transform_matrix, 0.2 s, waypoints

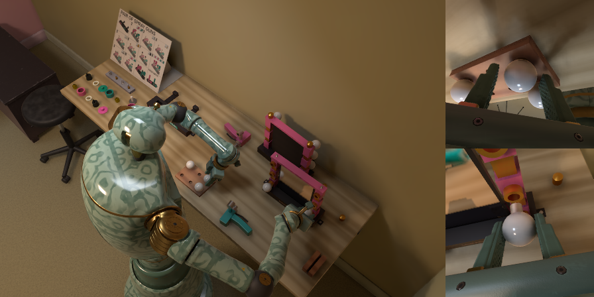R 596 -223 133, 68 29 -67, 39 -92 0, 38. L 317 150 43, -44 18 -88, -37 -93 0, 53. Base. Camera 26 -815 1641, 21 55 -81, 92 -40 -3
right matrix: 0.619 0.386 0.684 0.596 0.259 -0.922 0.287 -0.223 0.741 0.000 -0.671 0.133; gripper: 0.038
left matrix: 0.818 -0.375 -0.436 0.317 -0.331 -0.927 0.175 0.150 -0.470 0.001 -0.883 0.043; gripper: 0.053
base: 0.000 0.000 0.000

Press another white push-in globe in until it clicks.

right matrix: 0.619 0.386 0.684 0.596 0.259 -0.922 0.287 -0.223 0.742 0.000 -0.671 0.133; gripper: 0.000
left matrix: 0.819 -0.375 -0.434 0.315 -0.332 -0.927 0.174 0.151 -0.467 0.001 -0.884 0.034
